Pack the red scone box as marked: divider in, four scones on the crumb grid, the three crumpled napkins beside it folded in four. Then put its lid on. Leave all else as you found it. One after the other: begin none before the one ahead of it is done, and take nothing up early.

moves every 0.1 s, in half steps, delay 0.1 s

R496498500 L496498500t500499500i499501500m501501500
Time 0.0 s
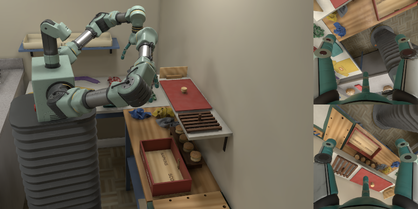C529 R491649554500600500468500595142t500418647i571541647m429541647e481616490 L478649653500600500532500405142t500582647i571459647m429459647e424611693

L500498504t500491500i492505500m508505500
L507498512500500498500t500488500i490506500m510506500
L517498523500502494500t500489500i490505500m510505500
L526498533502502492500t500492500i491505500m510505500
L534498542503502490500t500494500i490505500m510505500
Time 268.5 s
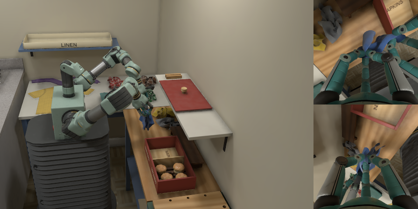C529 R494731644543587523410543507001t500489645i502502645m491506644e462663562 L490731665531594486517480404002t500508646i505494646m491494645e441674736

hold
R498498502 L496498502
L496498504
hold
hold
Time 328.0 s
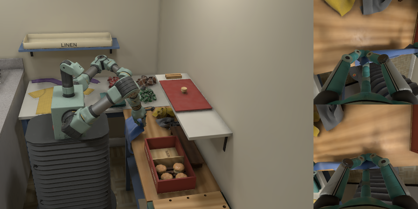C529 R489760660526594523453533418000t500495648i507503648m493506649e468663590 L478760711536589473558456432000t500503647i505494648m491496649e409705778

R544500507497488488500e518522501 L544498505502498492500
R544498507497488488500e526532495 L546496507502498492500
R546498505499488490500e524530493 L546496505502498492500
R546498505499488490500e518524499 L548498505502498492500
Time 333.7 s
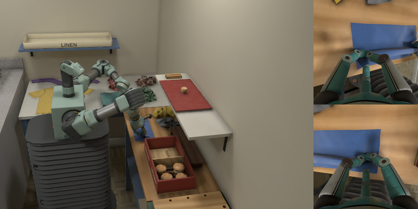C529 R488777659531592524475533409000t500495647i507503647m492506648e477677590 L476776709541587474556453432000t500504646i505495647m490497648e409715779

Rt500472500i524516501m476513500 Lt500527501i523488501m478485500
Rt500487500i514508501m487507501 Lt500514500i514493501m487492501
Rt500495500i505503501 Li505497500m495497500
Lt500499500
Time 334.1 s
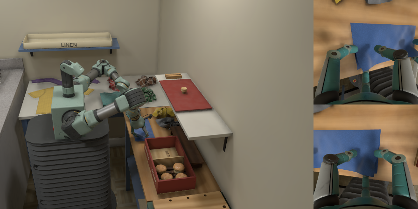C529 R488777659531592524475533409051t500466646i529517646m471517646e477677590 L476776709541587474556453432049t500533646i527484646m471483646e409715779

Rt500501500m501500500 Lt500499500m501500500
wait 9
R496494496 L496494496
R492488492500500502500 L490490497e500490498
R485478487 L482482499500500502500
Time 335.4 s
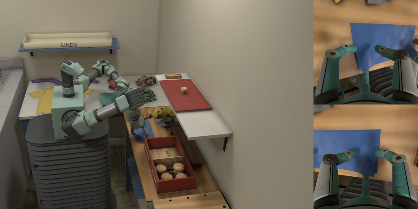C529 R488776658531592524475533409051t500467646i529517647m471517646e477677590 L476776709541587474556453432050t500533647i528483646m472483646e409715779

R477470481498500504500e485474485 L474474501500500504500
R475462483498506508500e481470485 L474466505500502506500
R475458487501518512500e479470489 L479458511502508508500
R480456497503532514500 L487452515507514510500
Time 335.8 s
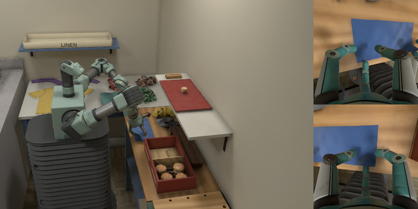C529 R484770656528593523470531410051t500467646i529517647m471517646e474672587 L472771710538589474557455431050t500533647i528483646m472483646e406711780

R482458503503540516500 L493448518511520511500
R484462509503544516500 L497448520515522511500
R485466513501544516500 L501448522515524511500
R487472515501544516500 L505452520513522509500
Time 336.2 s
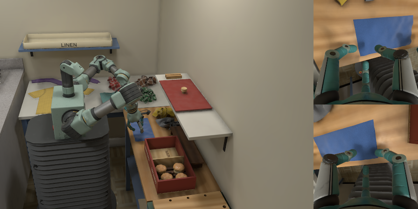C529 R481764657525595518446529421051t500467646i529517647m471517646e472669588 L471763714530593477550464421050t500533647i528483646m472483646e405705779

R487476519503544516500 L509456520511520509500
R489484519503544516500 L511466517510516507500
R489490519503546516500 L511474513508512506500
R491494519503546514500 L506484508
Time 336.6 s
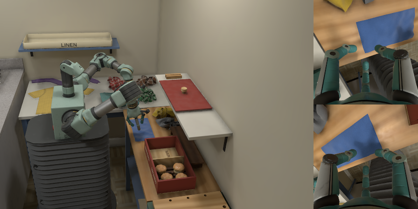C529 R479761660519597513425523438051t500467646i529517647m471517646e472669592 L472757718523595479543471414050t500533647i528483646m472483646e407700777

R491496523503546512500
R491496523503546510500
R489498523503546510500e498504536
R489498523503546510500
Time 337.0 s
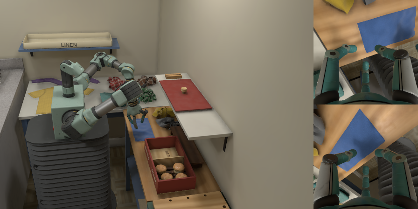C529 R478761664516598510411519459051t500467646i529517647m471517646e472670595 L473756718522595480542472414050t500533647i528483646m472483646e407700777

R491498525503546510500
R491498525503546510500
R491498525503546510500
R491498523501546510500
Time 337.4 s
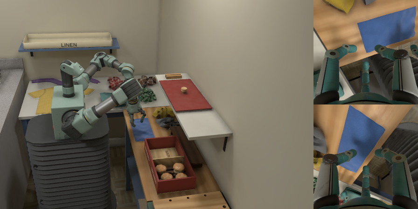C529 R476761669512599507401513489051t500467646i529517647m471517646e472670602 L473756718522595480542472414050t500533647i528483646m472483646e408700777

R491496523501546510500
R491498523501544510500
R491500521500546508500
R491504521500546508500
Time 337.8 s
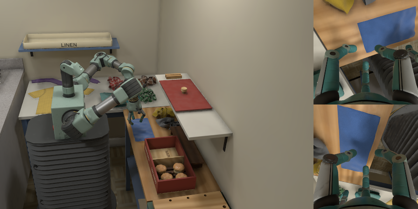C529 R475761673508600504402507516051t500467646i529517647m471517646e472672607 L473756718522595480542472414050t500533647i528483646m472483646e408700777

R491506519500546506500
R493510518500546506500
R493512518498546506500
R493516518498548506500
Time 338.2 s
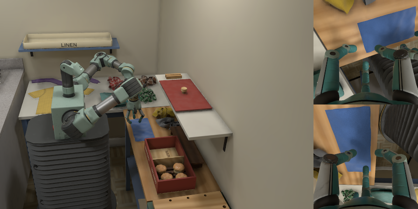C529 R474763676505600503408504540051t500467646i529517647m471517646e472673610 L473756718522595480542472414050t500533647i528483646m472483646e408700777

R493518518498548506500
R493520516498544506500
R495518514500540504500
R495516510500532504500
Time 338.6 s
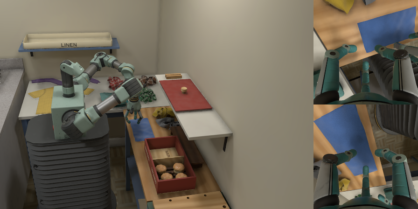C529 R473766680502600500422501563051t500467646i529517647m471517646e472676615 L473756718522595480542472414050t500533647i528483646m472483646e408700777

R496512506500526502500
R496506504500516502500
hold
hold
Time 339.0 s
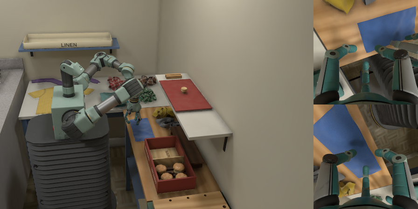C529 R473768681500600500433500574051t500467646i529517647m471517646e472678618 L473756718522595480542472414050t500533647i528483646m472483646e408700777

R498498498
hold
Rt500499500i501500500m499500500
R498500496t500497500i502501500m498501500
R498506496
R498512496500500502500
R498520498
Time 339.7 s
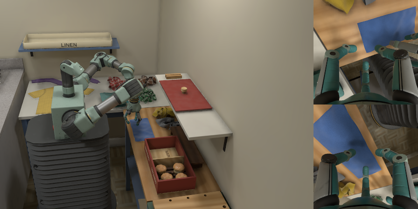C529 R473770681500600500433500574055t500464646i531518647m469518646e472678618 L473756718522595480542472414050t500533647i528483646m472483646e408700777

R498526498
R498532498498500502500
R498534498498500504500
R498534498
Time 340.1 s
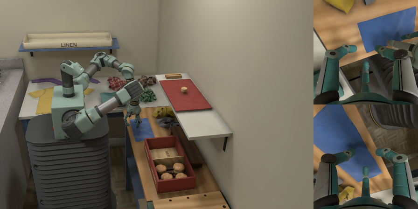C529 R472775681498600499433499574055t500464646i531518647m469518646e474682620 L473756718522595480542472414050t500533647i528483646m472483646e408700777

R498532498500500504500
R498528496
R498524496
R498518496
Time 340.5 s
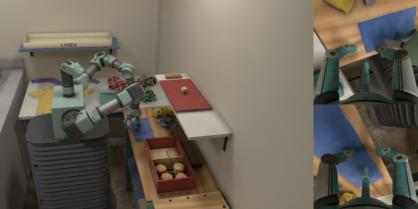C529 R472781681496600499433498574056t500464646i531518647m469518646e476686621 L473756718522595480542472414050t500533647i528483646m472483646e408700777

R498510498
hold
R498502498500500502500
hold
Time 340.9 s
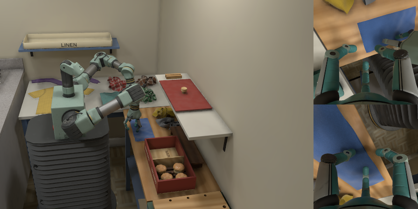C529 R472782681496600499433498574055t500464646i531518647m470518646e476687621 L473756718522595480542472414050t500533647i528483646m472483646e408700777

Rm499501501
Ri498499500m499500501
Rt500509501i491495500m507496501
Rt500511500i489494499m510494500
Rt500512500i489494499m510494500
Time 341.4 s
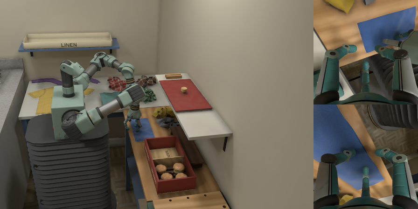C529 R472782681496600499433498574048t500467647i527515647m472516647e476687621 L473756718522595480542472414050t500533647i528483646m472483646e408700777

Rt500513500i489494500m511494500
Rt500512500i491495500m510494500
Rt500505498i494496497m507496497
Rt500513494i483490491m518489491
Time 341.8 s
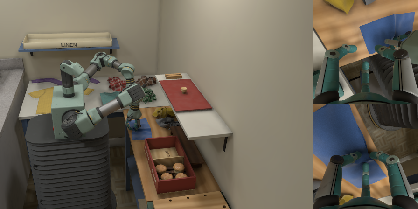C529 R472782681496600499433498574023t500481647i516509647m482511647e476687621 L473756718522595480542472414050t500533647i528483646m472483646e408700777

Rt500520489i475486483m525485483
Ri477487485
Ri482491488m518490488
Rt500513493i484492489
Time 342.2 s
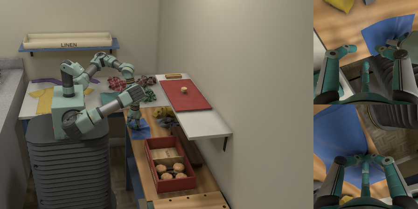C529 R472782681496600499433498574001t500490643i506501642m491504642e476687621 L473756718522595480542472414050t500533647i528483646m472483646e408700777

Rt500512493i485493489m517491489
Rt500511494i486494490m516492490
Rt500510495i487494492m515492492
Rt500506496i491497494m511495494
Rt500493501i505505501m497503501
Rt500479503i520514504m482511504
Rt500475503i524516504m478514504
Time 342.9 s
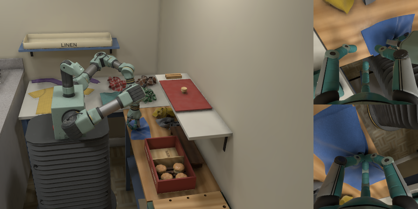C529 R472782681495600499433498574005t500487643i508503642m491505643e476687621 L473756718522595480542472414050t500533647i528483646m472483646e408700777

Rt500478502i521513503m479513503
Rt500483501m484510501
Rt500489501m487508501
Rt500492501i501501500m490506501
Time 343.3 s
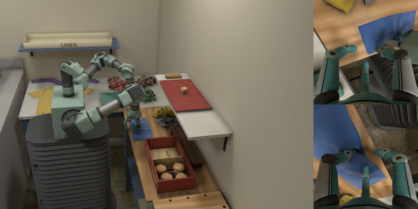C529 R472782681496600499433498574055t500462646i531518646m470517646e476687621 L473756718522595480542472414050t500533647i528483646m472483646e408700777

Rt500497501i498498500m498501501
Rt500508499i489493497m511494498
Rt500517496i480488492m522487493
Rt500522494i475486489m527484489
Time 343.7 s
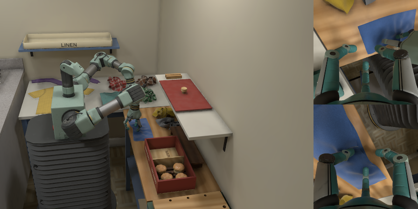C529 R472782681496600499433498574055t500462646i528516646m469518646e476687621 L473756718522595480542472414050t500533647i528483646m472483646e408700777

Rt500515496i485492494m517490494
Rt500488504i517510507m484510506
Ri524514509m477514509
Rm479513507
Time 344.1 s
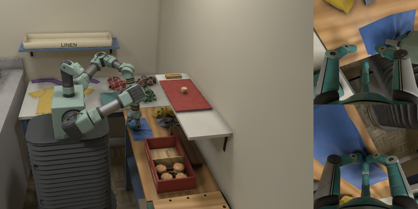C529 R472782681495600499433498574015t500479642i511506640m489506640e476688621 L473756718522595480542472414050t500533647i528483646m472483646e408700777

Rt500491502i509505502m491505502
Rt500494501m494503501
hold
Rt500493501m494504501
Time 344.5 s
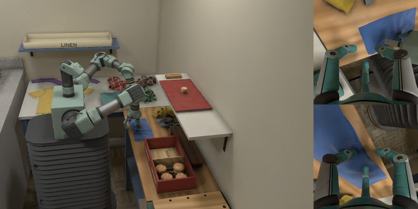C529 R472782681496600499433498574053t500466646i531518647m471516646e476687621 L473756718522595480542472414050t500533647i528483646m472483646e408700777

Rt500494501
Rt500494501m494505502
R500498496t500494501
R500492498m494505502
R498482498
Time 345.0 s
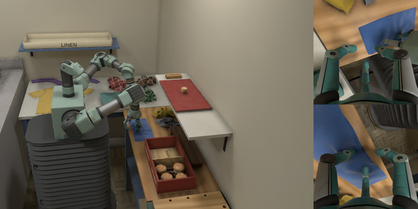C529 R472781681496600499433498574059t500460647i532518647m468518647e476687621 L473756718522595480542472414050t500533647i528483646m472483646e408700777

R498472498t500501501
R498464498t500504500m501500500
R498458496m503498499 L498496496
R498456498m504497499
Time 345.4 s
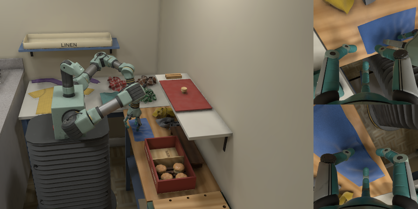C529 R472777681495600499433498574060t500462647i532518647m465521648e475685620 L473756718522595480542472414050t500533647i528483646m472483646e408700777

R498458498
R500466498t500501500
R500474498
R498484498
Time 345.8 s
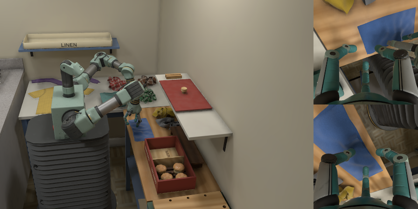C529 R472771681495600499433498574056t500464647i532518647m469518647e474681618 L473756718522595480542472414050t500533647i528483646m472483646e408699777

R498490498
hold
hold
Rt500501500i499499500m501499500
R500498498500494498500t500506500i495497500m505497500
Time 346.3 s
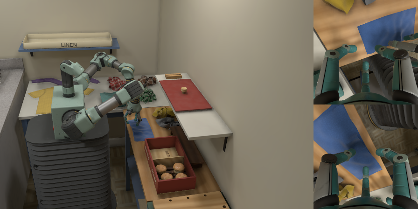C529 R472770681495600499433498574056t500464647i532518647m469518647e473680618 L473756718522595480542472414050t500533647i528483646m472483646e408699777

R500498498500488498500
R500498498500478498500t500505500i495497500m505497500
R500498498502472498500t500504499i495497499m505497499
R502500498502464496500t500509497i489494496m511494496
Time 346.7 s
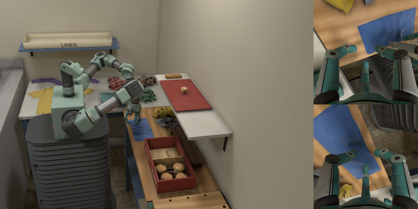C529 R472770681497600499425498566043t500471647i526515647m474515647e473680618 L473756718522595480542472414050t500533647i528483646m472483646e408699777

R504500498502460496500t500501500i499500500m501500500
R504502498500458494500t500498501m498501501
R504502500500458496500m495503502
R504502500502456494500
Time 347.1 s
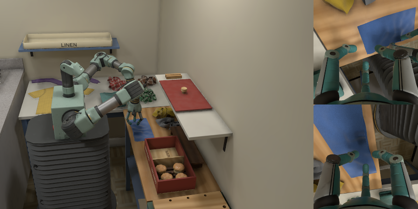C529 R473770681499600499413500549038t500472646i523514646m477514646e474680618 L473756718522595480542472414050t500533647i528483646m472483646e408699777

R504502500502456496500
R504504498502456496500
R504506498500458496500
R504508500502458496500
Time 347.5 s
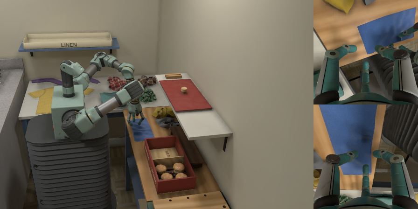C529 R474771682502600500402502522041t500471647i524514647m475514647e474681618 L473756718522595480542472414050t500533647i528483646m472483646e408699777

R506510500502458494500
R506514500502458496500
R506518498500460496500
R504526498500466496500
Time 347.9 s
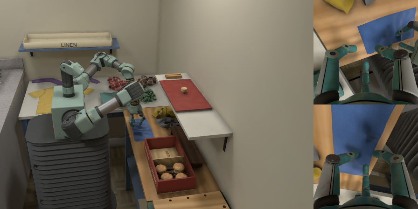C529 R476774682504600501400504500041t500471647i524514647m475514647e474682618 L473756718522595480542472414050t500533647i528483646m472483646e408699777

R502532498500474496500
R500534498500480496500
R502532500500484498500
R502524498500488498500
